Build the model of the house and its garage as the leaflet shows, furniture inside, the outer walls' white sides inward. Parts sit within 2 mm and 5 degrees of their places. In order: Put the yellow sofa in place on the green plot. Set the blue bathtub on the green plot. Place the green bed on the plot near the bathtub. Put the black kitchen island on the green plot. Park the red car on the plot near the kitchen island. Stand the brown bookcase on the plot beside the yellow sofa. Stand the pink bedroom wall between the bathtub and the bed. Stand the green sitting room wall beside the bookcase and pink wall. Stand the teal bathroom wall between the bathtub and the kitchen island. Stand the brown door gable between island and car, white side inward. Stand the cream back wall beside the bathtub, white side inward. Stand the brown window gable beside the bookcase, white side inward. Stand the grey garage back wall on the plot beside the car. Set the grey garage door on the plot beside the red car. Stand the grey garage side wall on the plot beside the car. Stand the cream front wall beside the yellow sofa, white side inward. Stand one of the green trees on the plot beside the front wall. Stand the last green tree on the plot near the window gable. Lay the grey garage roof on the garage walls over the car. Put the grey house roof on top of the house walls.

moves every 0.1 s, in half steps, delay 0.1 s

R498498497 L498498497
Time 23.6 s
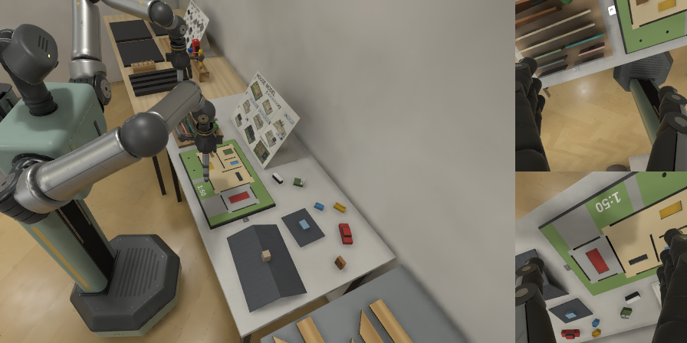C547 R464703447500600500495501600126t500425645i523574647m500574647r477574647e441612378 L430672532501600500506500400126t500576645i523426647m500426647r477426647e354590540

R498494497 L498494497
R499482498e499486503 L499482498e504484500
R497468499e500470504 L497466499e504468502
R496456498e499460503 L496454498e503458501
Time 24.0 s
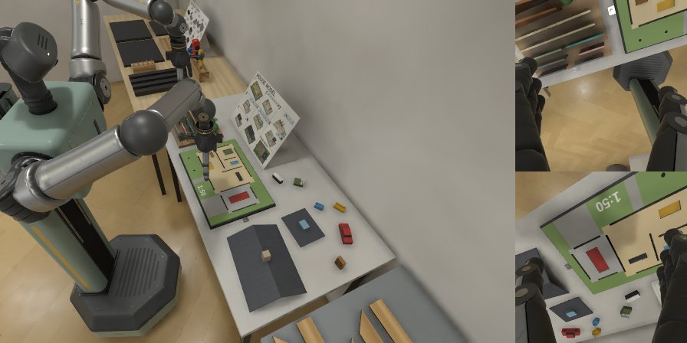C547 R464700447500600499495501600126t500425645i523574647m500574647r477574647e441610378 L430669532501600500506500400126t500576645i523426647m500426647r477426647e354588540

R496446498e497456502 L496446498e501454494
R498450497e498458504 L498452497e504456495
R499458498e500462504 L498458497e504458500
R499462498e502464503 L498460497e506460501
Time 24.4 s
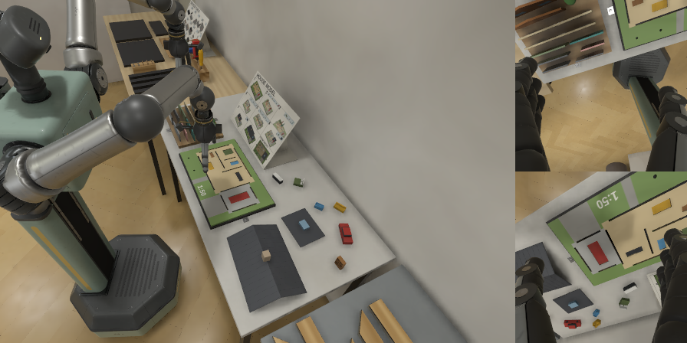C547 R464690447500600499495501600126t500425645i523574647m500574647r477574647e440601378 L430658532501600500506500400126t500576645i523426647m500426647r477426647e354579539

R499460498e499462503 L499458498e506460501
R496460498e499462503 L497460499e504462500
R496460498e499464503 L496460498e504462500
R498460497e501464502 L498460497e506462501
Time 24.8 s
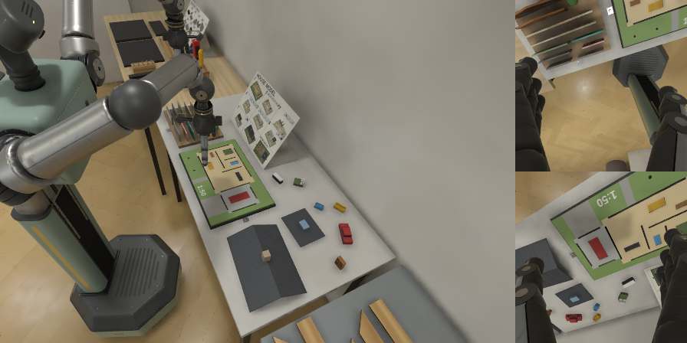C547 R464681447500600499495501600126t500425645i523574647m500574647r477574647e440592378 L430650532500600500506500400126t500576645i523426647m500426647r477426647e354570539

R498464497e502464503 L498462497e507462503
R498472497e505468504 L498472497e507466507
Re503482505 L496486498e506480506
R497496499
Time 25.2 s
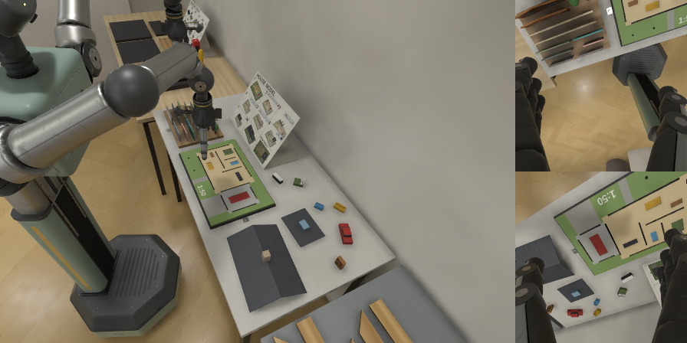C547 R464674447500600499495501600126t500425645i523574647m500574647r477574647e441584378 L430643532500600500506500400126t500576645i523426647m500426647r477426647e354562540

hold
hold
hold
R502494480t500501500i500499500m500499500r500499500e495488489 L498496497
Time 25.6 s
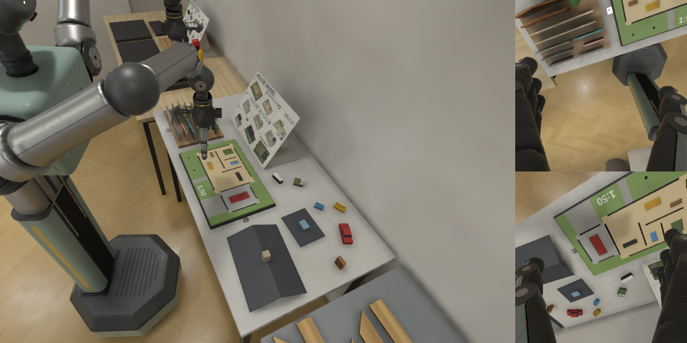C547 R464675447500600499495501600126t500425645i523574647m500574647r477574647e441583378 L430643532500600500506500400126t500576645i523426647m500426647r477426647e354561541

R506496461t500504500i500496500m500496500r500496500e493480474
R510508433t500508500i500492500m500492500r500492500e500488448
R515522408500498500500t500510500i500490500m500490500r500490500e508502426
R518530394t500510500i500490500m500490500r500490500e508510415
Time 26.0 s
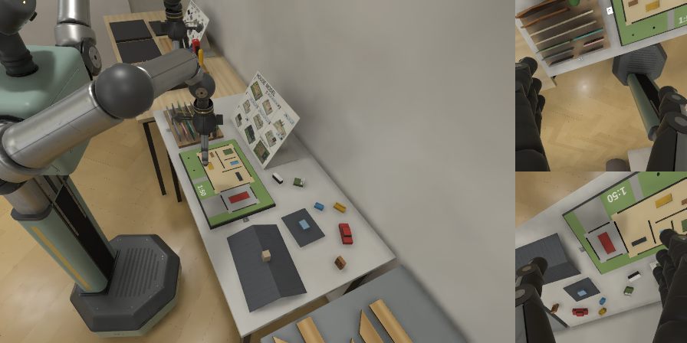C547 R466676436501600499495501600119t500430646i523567647m500567647r477567647e440580371 L430643532501600500506500400126t500576645i523426647m500426647r477426647e354561540

R520534388t500508499i500490499m500490499r500490499e507518410
R521536387500498500500t500507499i500489499m500489499r500489499e506526409
R521536390t500506500i500489500m500489500r500489500e500526413
R518538390500498500500t500507500i500489500m500489500r500489500e492524415
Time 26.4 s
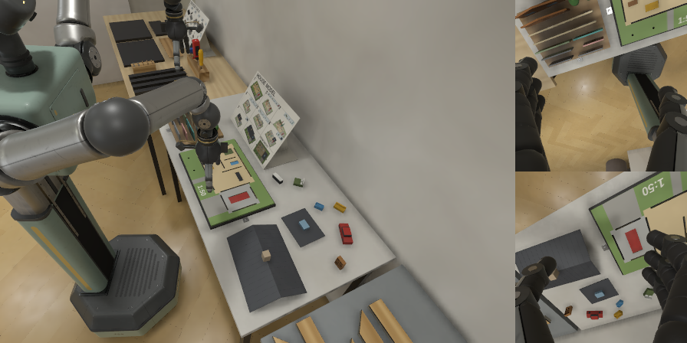C547 R471684412500600500493500600097t500440645i523554646m500554646r477554646e442584351 L430643532500600500506500400126t500576645i523426647m500426647r477426647e354561541

R520538388t500507500i500494500m500494500r500494500e487522419
R521538390t500508500i500495500m500495500r500495500e485520431
R521540387500498500500t500509500i500496500m500496500r500496500e482524431
R521542387t500510500i500496500m500496500r500496500e482530433
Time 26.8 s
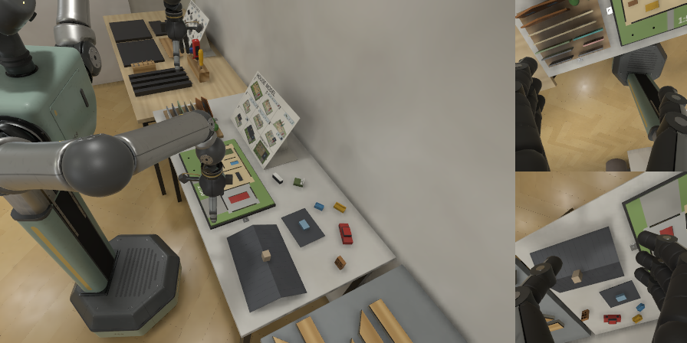C547 R476693388500600500492500600081t500447645i523546646m500546646r477546646e439589333 L430643532501600500506500400126t500576645i523426647m500426647r477426647e354561541

R521542390t500504500i500496500m500496500r500496500e481548429
R521540390t500499499i500499500m500499500r500499500e481554432
R521542387499498498500t500500499e477544441
R522542389t500500499i500499500m500499500r500499500e476546447
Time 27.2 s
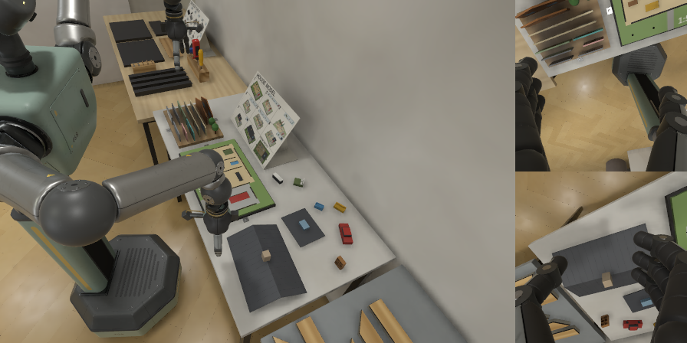C547 R481702364500600500491500600073t500452645i523543646m500543646r477543646e435598317 L430643532501600500506500400126t500576645i523426647m500426647r477426647e354561541

R521542390500498500500t500509500i500495500m500495500r500495500e479546454
R521540395t500501500i500500501m500500501r500500501e481546462
R522544392t500503500i500500501m500500501r500500501e481544467
R522544392499498498500i500502500m500502500r500502500e488542477
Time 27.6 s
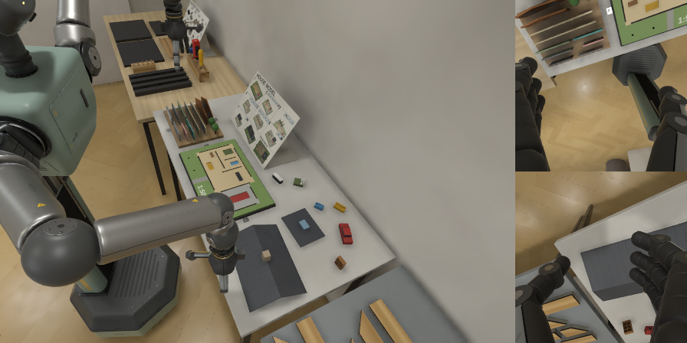C547 R486712339499600501490499599068t500456645i523541647m500541647r477541647e429608306 L430643532501600500506500400126t500576645i523426647m500426647r477426647e354561540

R522544392e492544484
R522546392499498498500
R521546395e502544499
R521544397
